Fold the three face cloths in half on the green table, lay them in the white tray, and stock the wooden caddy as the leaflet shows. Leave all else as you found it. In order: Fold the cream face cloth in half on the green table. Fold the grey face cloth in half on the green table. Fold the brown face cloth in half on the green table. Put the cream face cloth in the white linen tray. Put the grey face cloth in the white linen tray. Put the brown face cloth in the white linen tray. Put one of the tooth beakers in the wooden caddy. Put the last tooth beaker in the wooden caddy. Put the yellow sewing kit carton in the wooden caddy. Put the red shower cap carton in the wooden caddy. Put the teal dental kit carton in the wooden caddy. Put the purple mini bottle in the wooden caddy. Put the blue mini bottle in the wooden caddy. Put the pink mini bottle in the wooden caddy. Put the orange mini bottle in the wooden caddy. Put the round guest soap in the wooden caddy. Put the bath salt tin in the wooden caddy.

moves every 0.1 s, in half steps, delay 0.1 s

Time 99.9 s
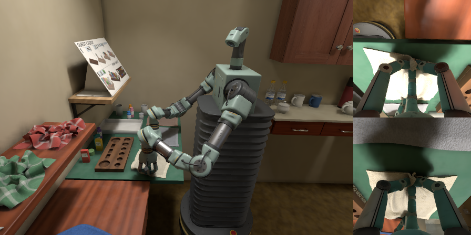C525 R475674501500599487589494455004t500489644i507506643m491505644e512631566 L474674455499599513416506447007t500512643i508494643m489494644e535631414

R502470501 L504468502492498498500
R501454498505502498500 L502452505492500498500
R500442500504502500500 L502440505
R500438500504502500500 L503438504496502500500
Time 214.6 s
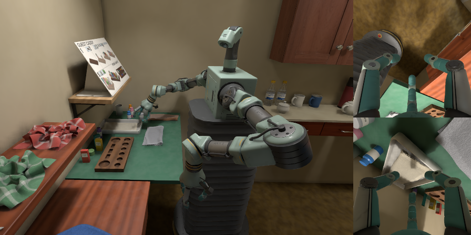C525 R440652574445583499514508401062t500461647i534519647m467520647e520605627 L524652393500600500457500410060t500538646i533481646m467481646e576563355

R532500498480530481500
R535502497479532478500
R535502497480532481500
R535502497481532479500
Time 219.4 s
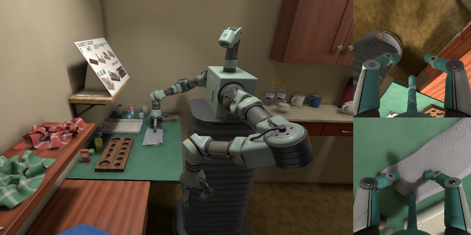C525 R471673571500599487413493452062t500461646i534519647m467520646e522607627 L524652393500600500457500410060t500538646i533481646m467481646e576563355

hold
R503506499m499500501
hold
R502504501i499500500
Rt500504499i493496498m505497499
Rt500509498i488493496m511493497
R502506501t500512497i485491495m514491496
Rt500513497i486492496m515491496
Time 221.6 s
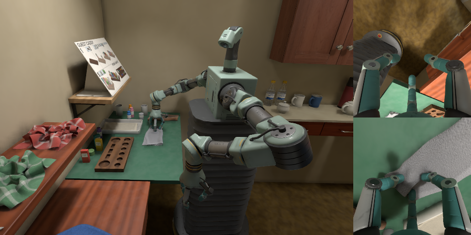C525 R471673571500599487413494452041t500472645i528515646m478513645e521607627 L524652392500600500457500410060t500538646i533481646m467481646e576564355

R503506504t500494502m491505503
Rt500498502i497499500m495503502
R504506506t500501500i494497498m503499500
Rt500507498i488493495m510495497
Rt500509497i486492494m513492495
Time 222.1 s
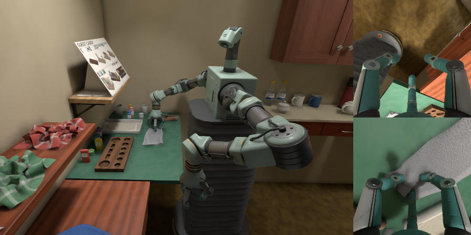C525 R471673571500599487413494452037t500473645i524514646m478513645e522607627 L524652392500600500457500410060t500538646i533481646m467481646e576564355

Rt500510497i488493495m513491495
Rt500510498i491495497m510493496
Rt500509498i493496498m507495497
R499504502m505496498
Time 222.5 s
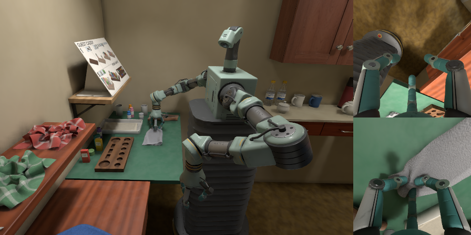C525 R471674571500599487413494452015t500480643i512507641m489507641e522607627 L524652393500600500457500410060t500538646i533481646m467481646e576564355

R501504503t500505499i497499500m503498500
Rt500502500i501501501m500500501
Rt500501501m500500502
Ri501501501
R500506504t500503500i499500500m501499500
Rt500507498i494497498m505496497
R500506504t500509497i492495496m508495496
R499506506t500513494i486492492m513492492
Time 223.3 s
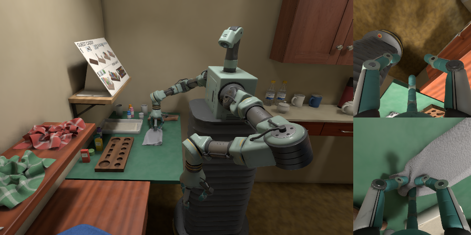C525 R471674572500599487413494452013t500482644i512507643m490507643e522607627 L524652392500600500457500410060t500538646i533481646m467481646e576564355

Rt500516493i484491490m516490490
R499504506t500517492i481490488m519488487
Rt500517491i481490487m519488486
R502506505t500517491i480489487m520488486
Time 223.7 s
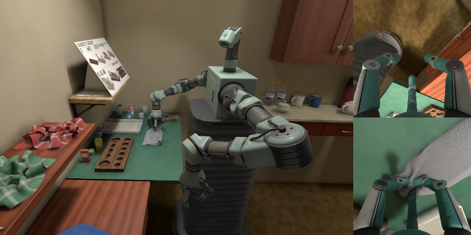C525 R471674572500599487413494452008t500486643i510505642m491506642e522607627 L524652392500600500457500410060t500538646i533481646m467481646e576564355

R501506507
hold
Rt500517491i480489486
hold
R500506509
Rm520487485
hold
R500506509t500517491
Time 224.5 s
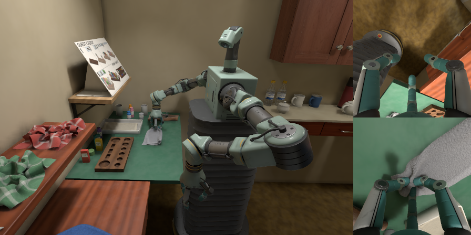C525 R471674572500599486413493452008t500486644i510505642m491506643e523606627 L524652392500600500457500410060t500538646i533481646m467481646e576564355

hold
hold
Rm521487485
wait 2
R500492504504498500500
R500482504508498502500
R500464500513496502500
R500446496517494502500t500517490i479489486m521487484
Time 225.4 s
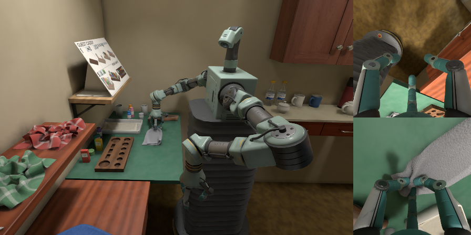C525 R471673573500599488413494451007t500486644i510505642m492506643e522606627 L524652392500600500457500410060t500538646i533481646m467481646e576564355

R500432491521488504500
R496428489524484505500t500518490
R494430490524482505500
R491430491525482508500
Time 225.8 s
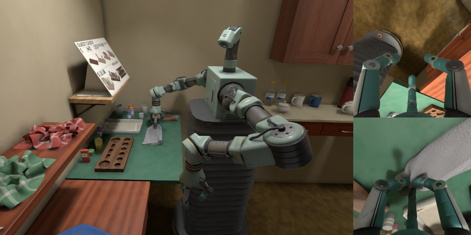C525 R470662572498600501416499445007t500486644i509505643m491505643e515601626 L524652393500600500457500410060t500538646i533481646m467481646e576563355

R491432491525482508500
R493430492525480508500
R493432492526480506500
R493432492526480506500
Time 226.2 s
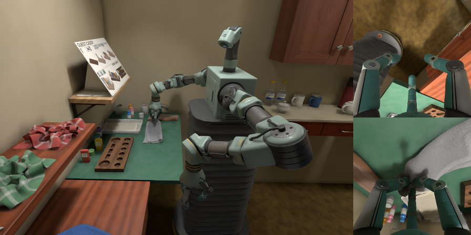C525 R469650570492599515423504436007t500486644i509505642m491505644e507594622 L524652393500600500457500410060t500538646i533481646m467481646e576563355

R495442493521484506500i480489486
R496454494517488506500
R498474499510492503500m523488483
hold
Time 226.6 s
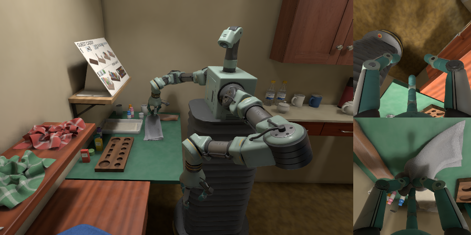C525 R467641569487596526429509430007t500486644i508505642m490505644e501587619 L524652392500600500457500410060t500538646i533481646m467481646e576563355

R502496501
hold
hold
hold
R499486502502494501500
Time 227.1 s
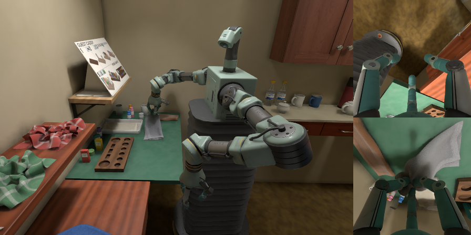C525 R467640569487595527430510429007t500486644i508505642m490505644e500587619 L524652393500600500457500410060t500538646i533481646m467481646e576563355

R496472500504488502500
R491454500504480504500e494482499
R488440501506472505500e494478499
R484432501505468507500
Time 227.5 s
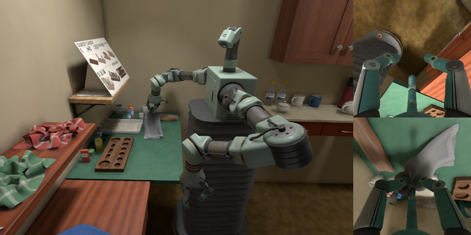C525 R466634569482594528437511423007t500486644i508505642m490504644e500584619 L524652393500600500457500410060t500538646i533481646m467481646e576563355

R484428501508466506500
R484428501506466505500
R485428499508466506500m524488483
R484428501508466506500e499456506
